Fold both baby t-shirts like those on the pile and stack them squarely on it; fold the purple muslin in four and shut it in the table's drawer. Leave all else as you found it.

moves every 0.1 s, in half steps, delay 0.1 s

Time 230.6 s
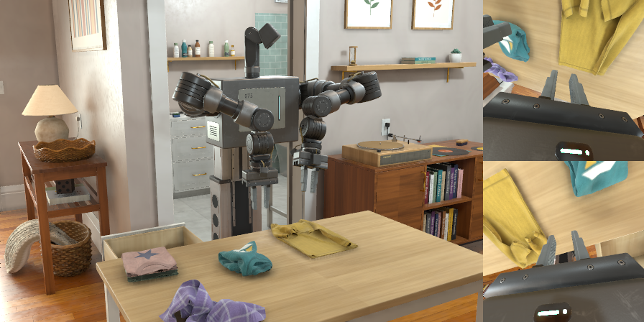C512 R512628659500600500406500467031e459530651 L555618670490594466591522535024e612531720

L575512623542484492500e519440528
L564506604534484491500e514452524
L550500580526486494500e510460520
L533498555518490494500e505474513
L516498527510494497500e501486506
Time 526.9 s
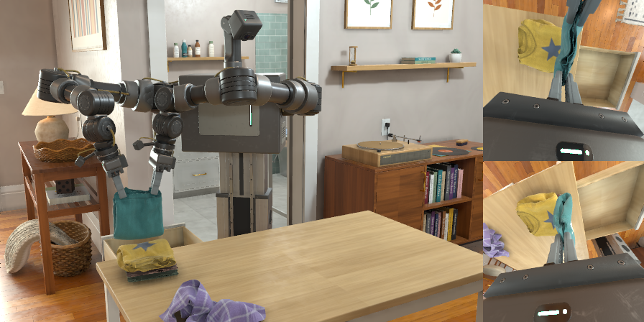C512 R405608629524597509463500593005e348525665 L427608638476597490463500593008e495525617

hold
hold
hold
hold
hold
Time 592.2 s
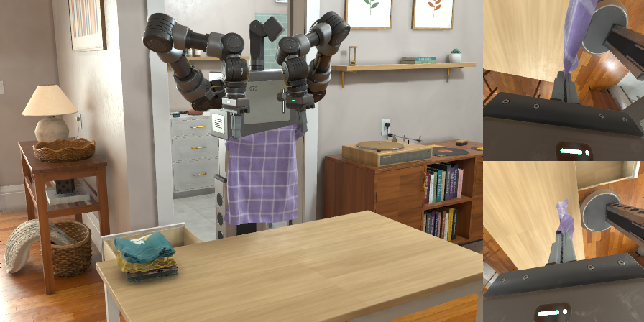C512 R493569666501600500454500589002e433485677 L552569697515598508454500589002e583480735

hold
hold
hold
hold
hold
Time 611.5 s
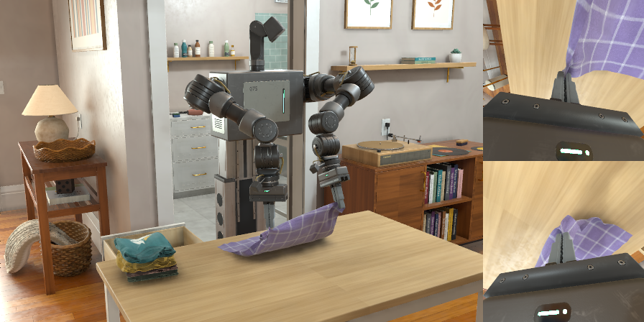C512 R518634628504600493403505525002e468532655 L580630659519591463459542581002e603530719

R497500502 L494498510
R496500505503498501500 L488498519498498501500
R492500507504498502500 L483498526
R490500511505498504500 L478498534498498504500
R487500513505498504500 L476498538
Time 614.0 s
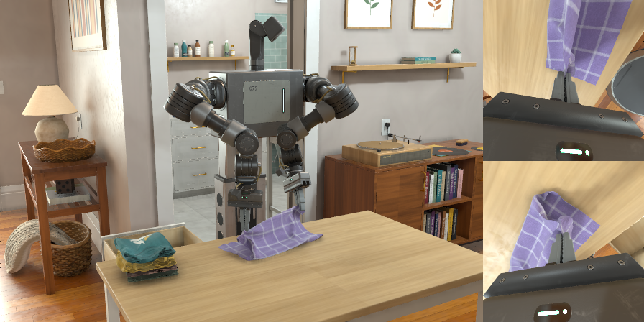C512 R498645652496600501401496514002e452539655 L551644697513586451451548573002e588545715

R478520525501500506500e493524500 L477528532
R477518523501500506500 L477528532
R478516522501500506500e489528502 L481528530
R483514519501500506500e494518501 L482524525
R488512514e498514501 L490518518500498500500
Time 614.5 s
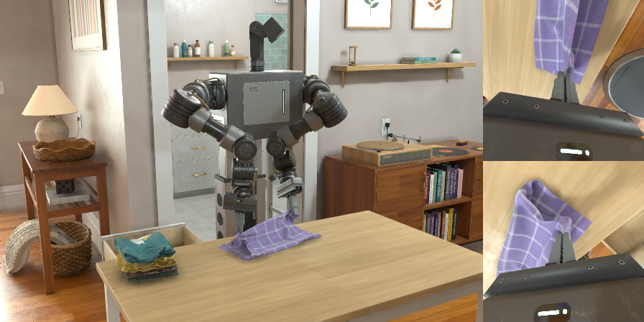C512 R493649658492600503401492514002e450543655 L545650703513585449451550572002e578553715

R491508508e504504500 L494512513
R495504503e500500500 L498506508
Re500500500
hold
hold
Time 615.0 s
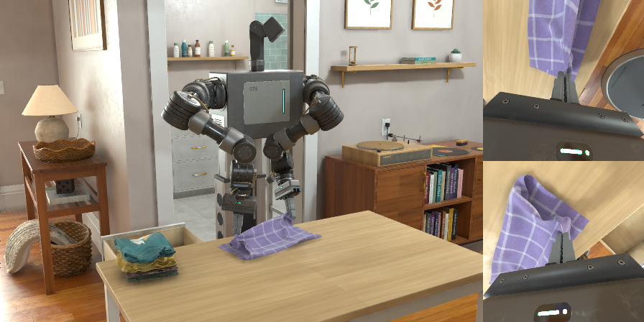C512 R492650660491600503401490514002e449545655 L544652706513585449451550571002e575556715

hold
L504500500
R505500492 L510500494
R514500485 L517498485
R529500471 L529498471
R540502462 L539498460503500501500e569496506
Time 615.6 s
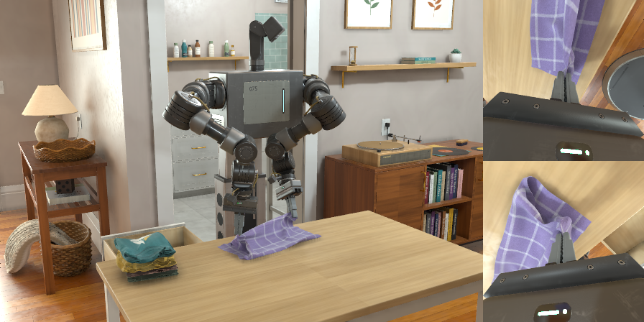C512 R493650658491600504401490514002e451545655 L546652704513585449451550571002e577556715

R543504456497506499500 L544502453508500502500e595504511
R541508455496514493500 L542508454516498504500
R536516455494520490500 L536514455523498507500
R529524459493522488500 L527518459526498508500
R519524470495518491500 L516516467523498507500
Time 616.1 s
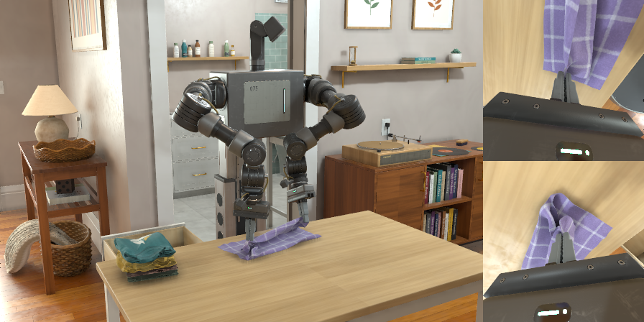C512 R503653648495600502403495523002e457547655 L555654693512591460449540576002e596555717

R511516479496512493500 L510514478516498507500
R506508490
R502502496
hold
hold
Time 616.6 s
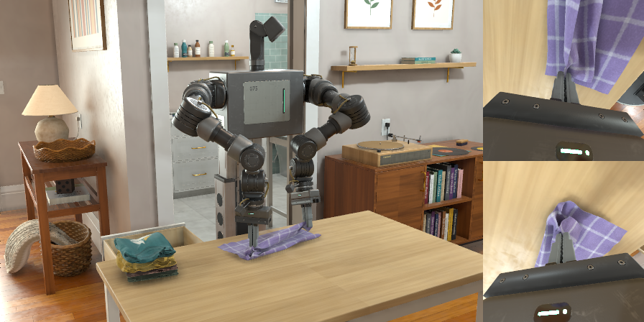C512 R505656644499600500405499530002e457550655 L557656689509594468447531579002e601556719

hold
R500500500500502500532 L500500500502500499532
hold
L500500500500500500500
hold
hold
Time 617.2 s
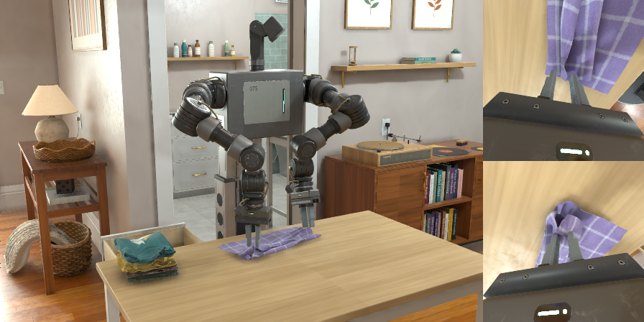C512 R505656644499600500405499531025e457550655 L557656689509595469447531579033e601556719

hold
hold
hold
hold
R500490500500502500500 L499488503503500501500
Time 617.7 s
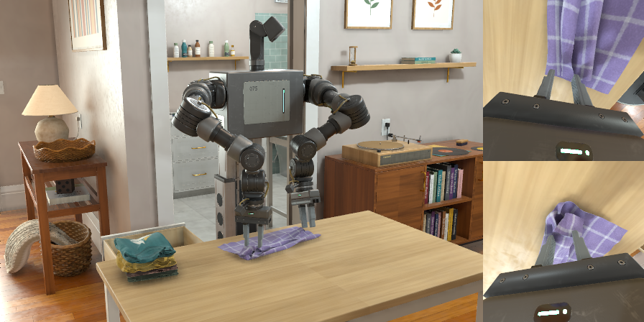C512 R505656644499600500405499531034e457550655 L557656689509595469447531579034e601556719

R498476501500508500500 L500474504505500501500
R495454503499516498500 L499452505508500502500
R489442509499522498500 L497440511514498503500
R480450514499530498500 L491448517516498504500
R474472518499534498500 L487468522516498504500e498468497
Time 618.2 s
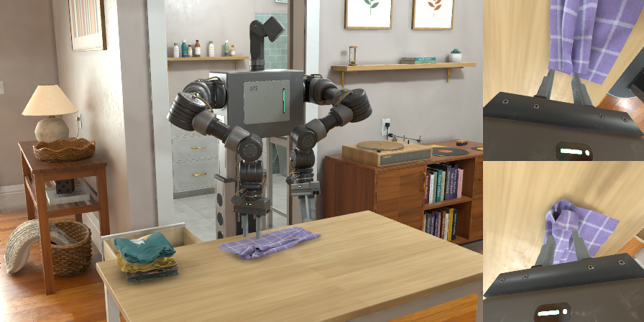C512 R504647645500600499409500542034e453546655 L556647691507597475446524580034e602550718

R463490524498538497500 L484490528515500502500e491488496
R454500532498540497500 L480500533514500501500e488498496
R441506542498540497500e433504512 L473506541514498501500e484510496
R434508549497538495500e430504516 L468508544513498502500e479514496
R431512553495536496500e426508521 L468512547511500503500e481512495
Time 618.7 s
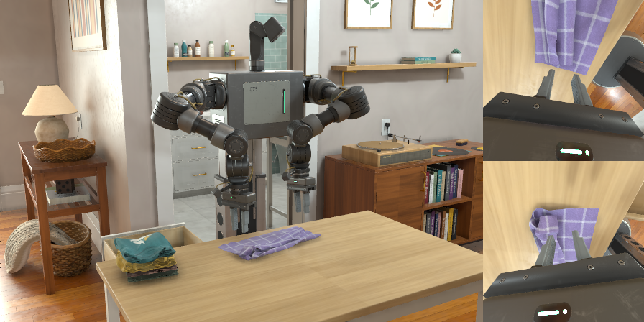C512 R493645653502600497428504569034e440545656 L551645699505599488444513582034e600547717

R435516551498530497500 L470516543510500501500e479516496
R450514537499522498500 L478512534507500500500
R468508524499514498500 L486508523
R484504512 L494504510503500501500
R494502506500502500500
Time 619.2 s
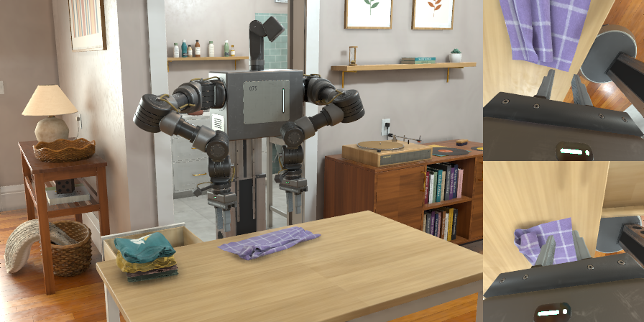C512 R480648662504600494443507582034e426547661 L546648707504600494444508583034e596550717

hold
L500500500
hold
R500502500 L500504500
R501506502501500502500 L500508500
R499516503 L501518502501500502500
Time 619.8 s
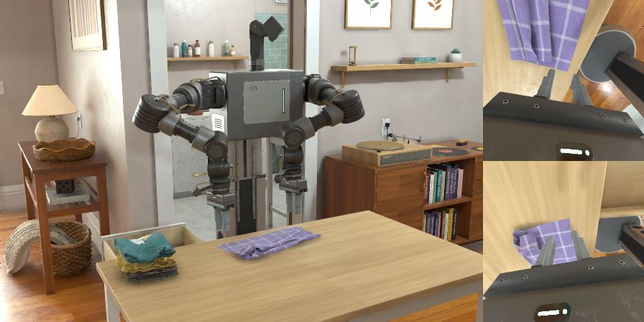C512 R480648662504600494444507582034e425548661 L545648707504600494444507583034e596551717

R498528504504502502500 L499528503
R497536502 L498536501504500502500
R497540502504502502500 L497538499
R497538502 L498540501504500502500
R499538503503500501500 L501540502
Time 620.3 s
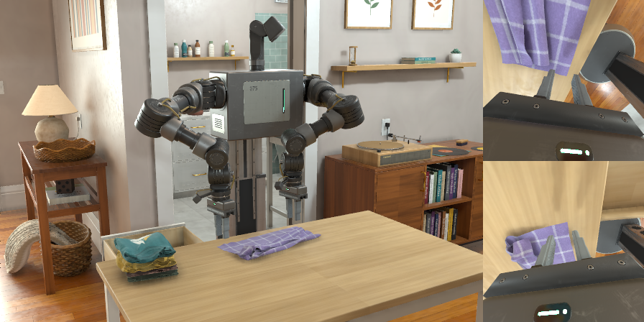C512 R479655663502600496444504583034e427552661 L545655707503600496444504583034e595556717

R501532502 L501534502
R501524502 L500522500
R500514500 L500514500
hold
hold
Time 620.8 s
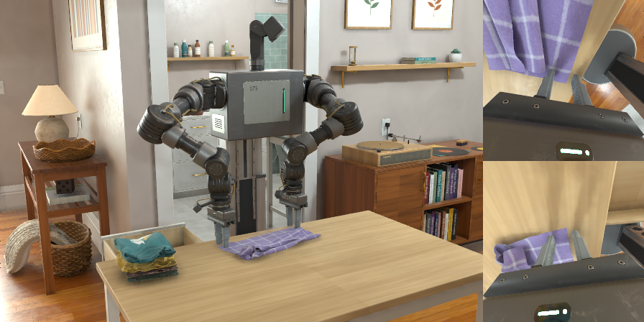C512 R479662663502600498444503583034e428557661 L545662707502600497444503583034e595562718

hold
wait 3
R500502500 L500502500
hold
R500504500 L500504500
R500504500 L500504500
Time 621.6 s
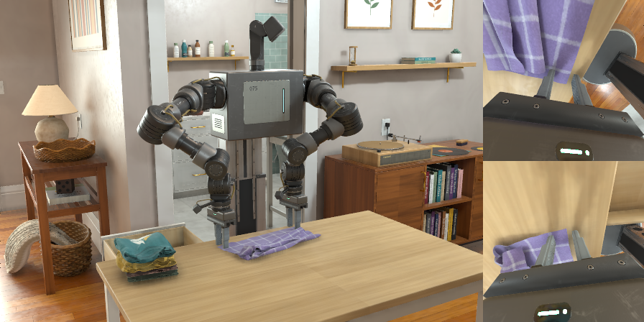C512 R479663663502600497444503583034e428557661 L545663707502600497444503583034e595562719

L498504501
R500504500 L498504501
hold
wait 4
R500502500500500500495 L500504500500500500496
R502502499 L501504497
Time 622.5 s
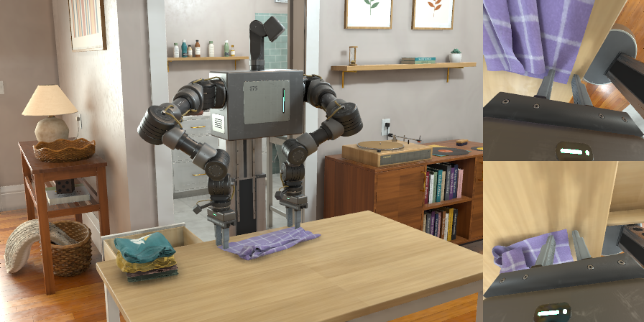C512 R479663663502600498444503583034e428557661 L545663707502600497444503583034e595563719

R504502495500500500491 L502502496500500500491
L505502492
R503502493500500500494 L506504494500500500494
R503504493 L506504494
R505504492500500500494 L504504495500500500495
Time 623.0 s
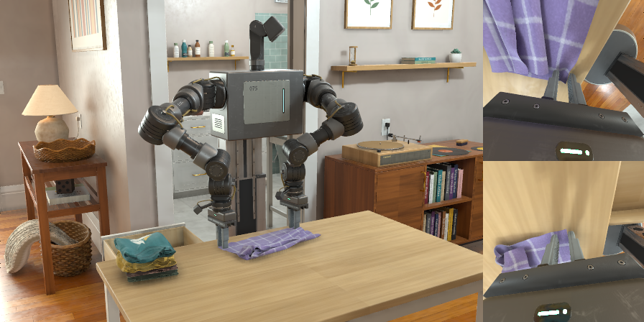C512 R480663662502600497444503583019e429557661 L546663706502600497444504583019e595562719

R504502495 L506504494
R506504494500500500495 L504504495500500500496
R505504492 L505504492
R503504493500500500497 L505504492500500500497
R503502493 L505504492
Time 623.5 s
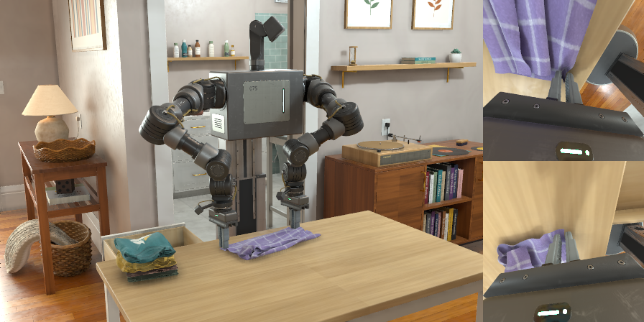C512 R481663661502600497445503583004e430557661 L547663705502600497444504583004e596562719

R501504495500500500495 L504504495500500500495
hold
R501504497
L503502498
L503504498
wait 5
R501492497 L503492498
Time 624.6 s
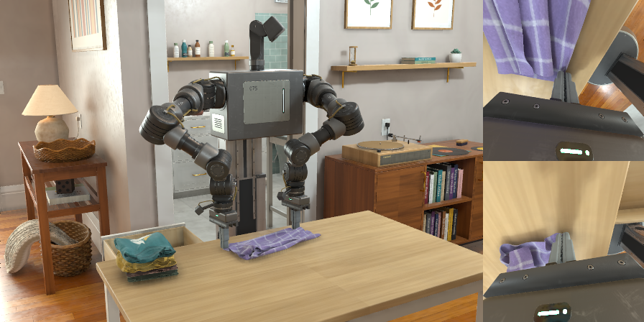C512 R481663660502600498445503583001e430557661 L547663704502600497444504583002e596562719

R501480497 L502480496
R502472496 L502472496
R502470499 L500470500
R502470499 L500470500
R502470499 L502472499
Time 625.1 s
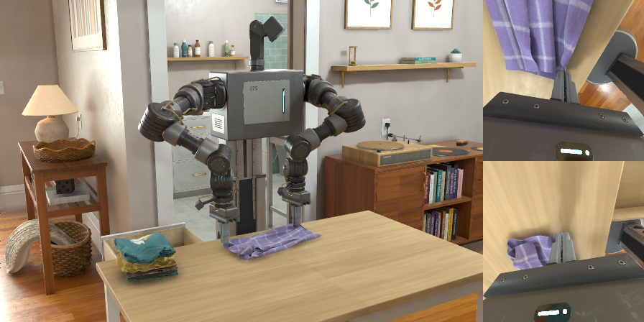C512 R481657660502600497445503583001e429554660 L548657704502600497444504583002e597558718

L502482499
R500492500
hold
L500500500
hold
